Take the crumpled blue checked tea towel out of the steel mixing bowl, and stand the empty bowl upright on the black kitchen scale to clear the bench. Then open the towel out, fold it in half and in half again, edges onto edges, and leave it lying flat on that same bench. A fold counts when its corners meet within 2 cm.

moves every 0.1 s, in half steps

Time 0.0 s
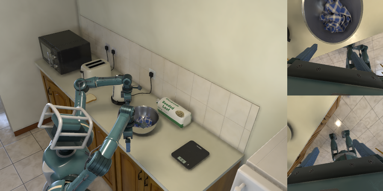C535 R484750499500600501507501400110e458711429 L479769605501600500506500400110e404728603

hold
R500496500 L500496500
R500482500e500482500 L500482500e500482500
R500466500e500464500 L500466500e500464500
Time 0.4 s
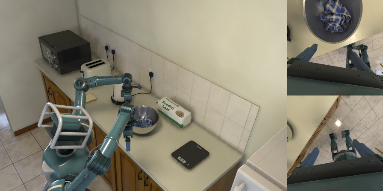C535 R484748499500600501507501400110e458710430 L479767605501600500506500400110e404726603

R500452500e500454500 L500452500e500454500
R500446500e499456502 L500446500e502452497
R500450500e499456502 L500450500e501454498
R500454500e499456502 L500454500e500456500
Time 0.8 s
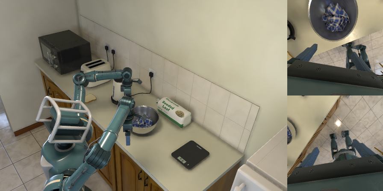C535 R484737499500600500507500400110e458700430 L478756605501600500506500400110e404716603

R500458500e500456500 L500458500e500458500
R500458500e500456500 L500458500e500456500
R500468500e502458497 L500466500e499460502
R500480500e502470497 L500480500e498472503
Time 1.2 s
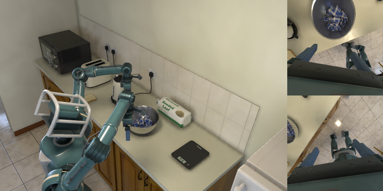C535 R484729499500600501507501400110e458691430 L478748605501600500506500400110e404708603

hold
hold
hold
hold
hold
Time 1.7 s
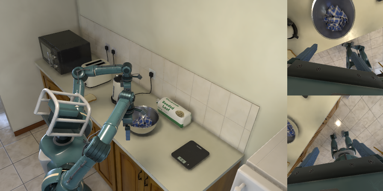C535 R484729499500600501507501400110e458690429 L478748605501600500506500400110e404706603

R500500500 L499500502
L495504511500496500500
L488510526500492497500
L484518540501490496500e480536525
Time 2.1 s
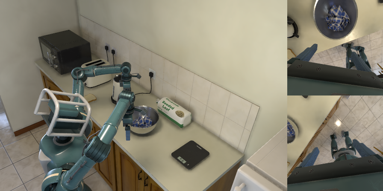C535 R484729498500600501507501400110e458690429 L477750608502600500510500400110e403708604

L478528551499486494500e477552532
L476540557498484496500e474564536
L477552560498484496500e479576536
L484562553500484497500e486586537
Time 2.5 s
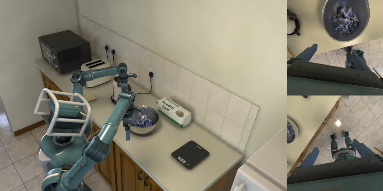C535 R484729499500600501507501400110e458690429 L472759620506600499521498402110e398721612

L496572544500484497500e500594534
L511578533501488498500e511598530
L527578517501492498500e527600524
L543570502504496498500e543594519
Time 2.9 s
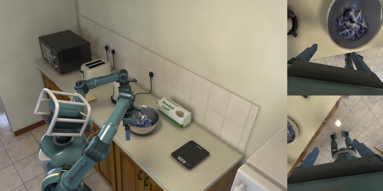C535 R484729499500600501507501400110e458690429 L476775626507600499529497404110e400741618

L557562487507498497500
Re500500500 L566546476510502497500e565574502
L572532468511504495500e571560497
L573514464512506494500e570544491
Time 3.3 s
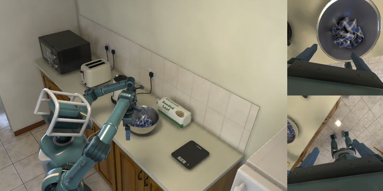C535 R484729499500600501507501400110e458690429 L490783621510599506527503404110e413757619

L567508462512506494500e565534488
L557498465512504494500e555520488
L545494471509504494500e545514488
L532492479508502496500e530506492
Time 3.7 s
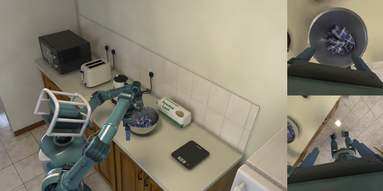C535 R484729498500600501507501400110e458690429 L501783614514598513524509403110e425762616

L518496488505502496500e515500496
Le503498500
hold
hold
hold
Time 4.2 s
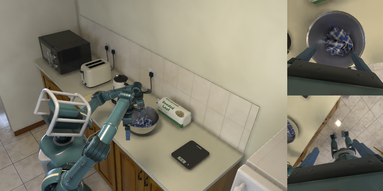C535 R484729499500600501507501400110e458690429 L502783613515598515524511404110e427762616

L501524498500500500460
L501548498500500500460
L501566498499500502460
L501570498500500500460
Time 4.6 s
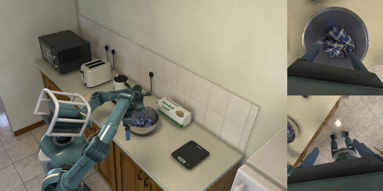C535 R484729499500600501507501400110e458690429 L503791613515598515524511404089e425763616

L502564497498500499467
L501554498
L500544500
L500542500
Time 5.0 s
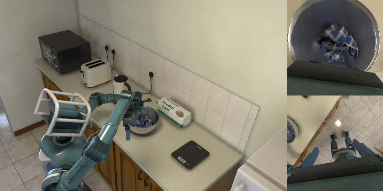C535 R484729499500600501507501400110e458690429 L503803612515598514524510404056e422765617

L500536500
L500530500
L499518502
hold
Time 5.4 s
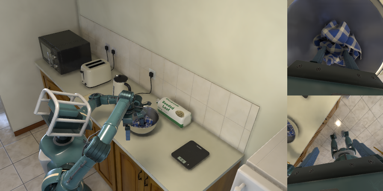C535 R484729499500600501507501400110e458690429 L503809612515598514524510404056e421766617

hold
hold
L501500498500500500490
L501500498500500500490
L500500500500500500490
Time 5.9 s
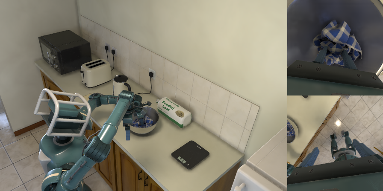C535 R484729499500600501507501400110e458690429 L503809612515598514524510404046e421766617

L500500500500500500490
L500502500500500500490
L500502500500500500490
L500500500500500500490
